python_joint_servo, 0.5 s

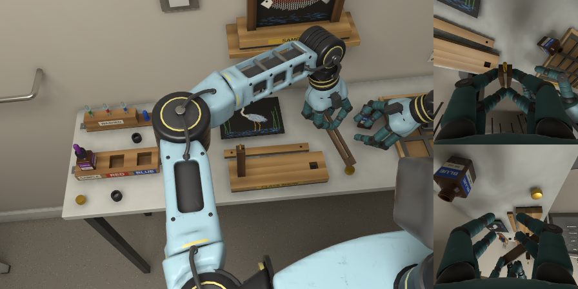R joints 41 63 -52 115 -95 57 51, 472 -157 109, 25 56 -79, -96 24 -12, 33, tips 19 -25 131, 19 25 131, -19 25 131, -19 -25 131. L joints 93 10 -95 76 -75 77 -7, 478 -59 165, -9 -23 -97, 33 -92 18, 13, tips 18 14 129, 19 -15 131, -19 -3 129, -19 6 129. Torso joints 713. Base. Camera 11 199 894, 51 1 -86, -10 -99 -7
right.servo_j([0.719, 1.106, -0.906, 1.999, -1.653, 0.992, 0.889])
right.gripper.move(0.033)
right.move_thumb(0.019, -0.025, 0.131)
right.move_index(0.019, 0.025, 0.131)
right.move_middle(-0.019, 0.025, 0.131)
right.move_ring(-0.019, -0.025, 0.131)
left.servo_j([1.631, 0.181, -1.657, 1.333, -1.315, 1.340, -0.119])
left.gripper.move(0.013)
left.move_thumb(0.018, 0.014, 0.129)
left.move_index(0.019, -0.015, 0.131)
left.move_middle(-0.019, -0.003, 0.129)
left.move_ring(-0.019, 0.006, 0.129)
torso.move(0.713)
base.move(0.000, 0.000, 0.000)

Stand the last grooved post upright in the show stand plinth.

right.servo_j([0.712, 1.084, -0.899, 1.918, -1.577, 0.993, 0.687])
right.move_index(0.019, 0.024, 0.131)
right.move_ring(-0.019, -0.026, 0.131)
left.servo_j([1.533, 0.407, -1.562, 1.574, -1.342, 1.188, -0.762])
left.gripper.move(0.000)
left.move_thumb(0.018, -0.007, 0.119)
left.move_index(0.019, 0.020, 0.109)
left.move_middle(-0.019, 0.024, 0.108)
left.move_ring(-0.019, -0.022, 0.108)
